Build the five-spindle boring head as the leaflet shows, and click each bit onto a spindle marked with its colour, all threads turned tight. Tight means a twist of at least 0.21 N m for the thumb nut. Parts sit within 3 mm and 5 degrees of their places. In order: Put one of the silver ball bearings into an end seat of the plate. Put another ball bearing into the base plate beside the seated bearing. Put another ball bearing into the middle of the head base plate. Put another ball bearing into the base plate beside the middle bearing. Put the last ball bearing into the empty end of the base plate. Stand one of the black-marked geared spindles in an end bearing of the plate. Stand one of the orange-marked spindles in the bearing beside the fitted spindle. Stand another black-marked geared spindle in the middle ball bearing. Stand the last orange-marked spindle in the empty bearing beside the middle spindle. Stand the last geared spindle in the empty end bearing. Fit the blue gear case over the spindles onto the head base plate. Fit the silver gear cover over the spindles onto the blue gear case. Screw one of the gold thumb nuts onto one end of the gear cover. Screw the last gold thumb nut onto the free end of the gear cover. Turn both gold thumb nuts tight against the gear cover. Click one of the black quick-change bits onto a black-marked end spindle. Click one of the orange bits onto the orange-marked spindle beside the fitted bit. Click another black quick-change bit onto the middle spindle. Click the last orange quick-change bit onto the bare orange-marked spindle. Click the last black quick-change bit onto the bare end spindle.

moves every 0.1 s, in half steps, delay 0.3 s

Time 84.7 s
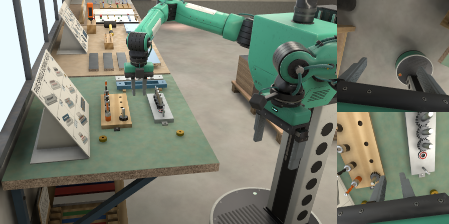C527 R472639562501600500598499519030e501567651 L565606414501600500458500591110e658540412

R480528486
R493518498
hold
hold
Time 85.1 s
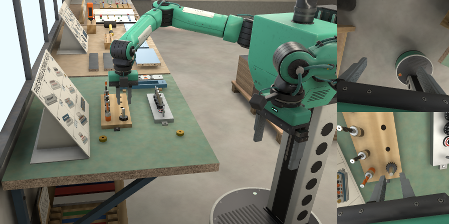C527 R460645553500600500598499519030e496572636 L565606413501600500458500591110e658540412

hold
R501510501
R503522503
R503534503
R501538501e496516490
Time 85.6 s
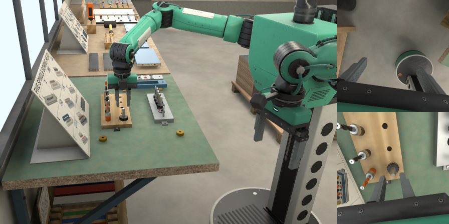C527 R459646553500600500598500519030e495572636 L565606414501600500458500591110e658540412

R501530501e498508491
R501520501
R501510501
hold
